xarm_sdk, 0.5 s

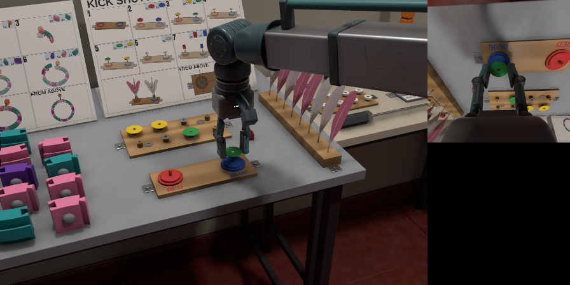R 691 308 52, 0 0 -100, 0 100 0, 36. Base. Camera -84 603 585, 81 -26 -53, -33 -94 -3
arm.set_servo_cartesian([691.2, 308.2, 52.1, -180.0, 0.0, -179.9])
arm.set_gripper_position(322)
base.move(0.0, 0.0, 0.0)

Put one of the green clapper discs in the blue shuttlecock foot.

arm.set_servo_cartesian([689.7, 308.1, 33.1, -180.0, 0.0, -179.9])
arm.set_gripper_position(283)
base.move(-0.1, 0.0, 0.0)
